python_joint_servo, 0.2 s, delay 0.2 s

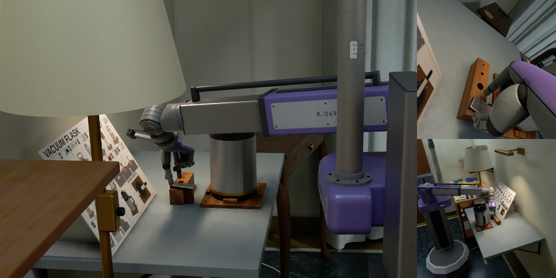R joints -68 83 195 -38 -83 94, 415 594 78, 1 -1 -100, 93 -36 1, 17, tips 15 23 122, 15 72 123, 7 37 86, -8 31 78, -18 32 70. Torso joints 706. Base. Camera -1295 340 694, 96 9 -28, 8 -100 -4
arm.servo_j([-1.181, 1.441, 0.195, -0.662, -1.457, 1.634])
arm.gripper.move(0.017)
arm.move_thumb(0.015, 0.023, 0.122)
arm.move_index(0.015, 0.072, 0.123)
arm.move_middle(0.007, 0.037, 0.086)
arm.move_ring(-0.008, 0.031, 0.078)
arm.move_little(-0.018, 0.032, 0.070)
torso.move(0.706)
base.move(0.000, 0.000, 0.000)

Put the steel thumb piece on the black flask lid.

arm.servo_j([-1.179, 1.432, 0.196, -0.661, -1.449, 1.643])
arm.move_index(0.015, 0.073, 0.123)
arm.move_middle(0.006, 0.036, 0.087)
arm.move_ring(-0.008, 0.031, 0.077)
arm.move_little(-0.018, 0.032, 0.071)
